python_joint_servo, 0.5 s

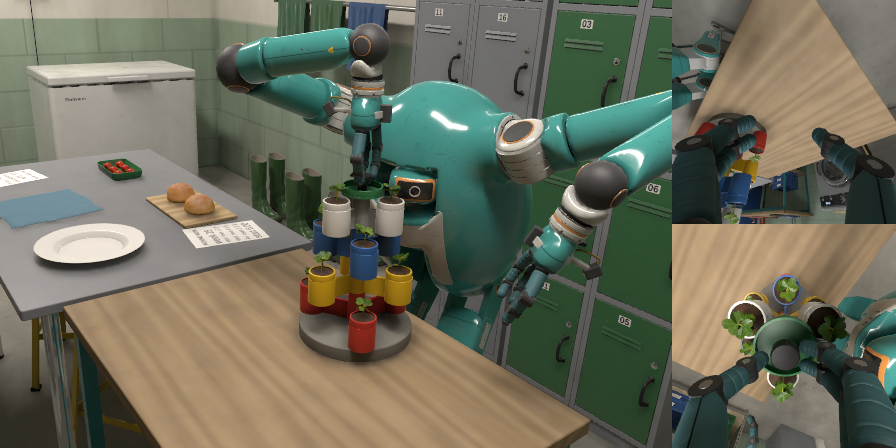R joints 129 38 -61 107 114 -100 -98, 339 34 340, 0 0 -100, -93 -36 0, 33, tips 0 -26 145, 12 25 147, -12 25 147. L joints 80 124 -69 124 -51 53 35, 379 365 201, 18 -40 -90, 91 42 0, 61, tips 0 40 146, 12 -39 147, -12 -39 147. Torso joints 410. Base. Camera 1285 720 675, -73 -58 -35, -63 78 3
right.servo_j([2.256, 0.658, -1.072, 1.870, 1.998, -1.754, -1.711])
right.gripper.move(0.033)
right.move_thumb(0.000, -0.026, 0.145)
right.move_index(0.012, 0.025, 0.147)
right.move_middle(-0.012, 0.025, 0.147)
left.servo_j([1.401, 2.158, -1.213, 2.164, -0.890, 0.929, 0.613])
left.gripper.move(0.061)
left.move_thumb(0.000, 0.040, 0.146)
left.move_index(0.012, -0.039, 0.147)
left.move_middle(-0.012, -0.039, 0.147)
torso.move(0.410)
base.move(0.000, 0.000, 0.000)

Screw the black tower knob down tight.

right.servo_j([2.240, 0.646, -1.058, 1.871, 1.990, -1.770, -2.552])
right.move_index(0.012, 0.024, 0.147)
right.move_middle(-0.012, 0.025, 0.146)
left.servo_j([1.398, 2.154, -1.216, 2.163, -0.893, 0.927, 0.613])
left.gripper.move(0.062)
left.move_thumb(0.000, 0.041, 0.146)
left.move_middle(-0.012, -0.040, 0.147)
torso.move(0.411)
